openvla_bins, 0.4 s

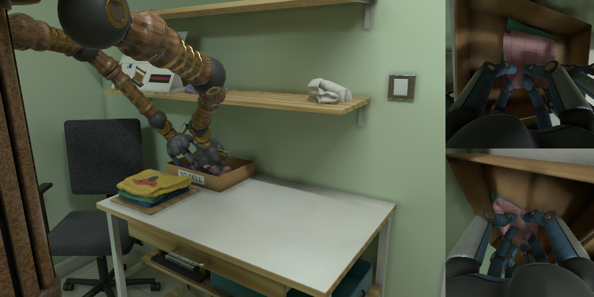R -36 94 1707, 21 64 73, -95 32 -1, 27, tips 0 -24 179, 23 0 179, 0 23 179, -23 0 179. L -123 73 1770, 57 70 43, 79 -62 -3, 27, tips 0 24 179, 23 0 179, 0 -23 179, -23 0 179. Base. Camera 617, -4 -96 -28

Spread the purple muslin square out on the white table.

129 123 122 128 128 128 46 128 126 128 131 128 128 128 131 128 126 128 128 123 122 127 128 128 128 48 128 130 128 131 128 128 128 125 128 125 128 128 128 128 128
